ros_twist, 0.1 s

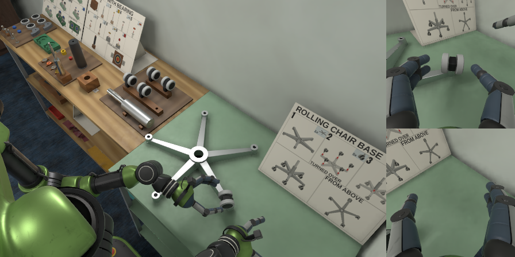R 450 -435 144, 64 -51 -57, -62 -79 0, 126, tips 0 -75 146, 12 74 147, -12 74 147. L 484 -216 97, 72 -60 -36, -64 -76 -1, 79, tips 0 49 145, 12 -47 146, -12 -47 147. Base. Camera 107 -479 1033, 45 43 -78, 68 -73 -1

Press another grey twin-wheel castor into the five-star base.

right_twist: {linear: {x: 0.000, y: 0.000, z: 0.000}, angular: {x: 0.00, y: 0.00, z: 0.00}}
right_gripper: {position: 0.126}
right_thumb: {thumb_x: 0.000, thumb_y: 0.000, thumb_z: 0.000}
right_index: {index_x: 0.000, index_y: 0.000, index_z: 0.000}
right_middle: {middle_x: 0.000, middle_y: 0.000, middle_z: 0.000}
left_twist: {linear: {x: 0.037, y: 0.222, z: 0.027}, angular: {x: 0.07, y: 0.06, z: 0.21}}
left_gripper: {position: 0.081}
left_thumb: {thumb_x: 0.000, thumb_y: 0.000, thumb_z: 0.000}
left_index: {index_x: 0.000, index_y: 0.000, index_z: 0.000}
left_middle: {middle_x: 0.000, middle_y: 0.000, middle_z: 0.000}
cmd_vel: {linear: {x: 0.000, y: 0.000}, angular: {z: 0.00}}
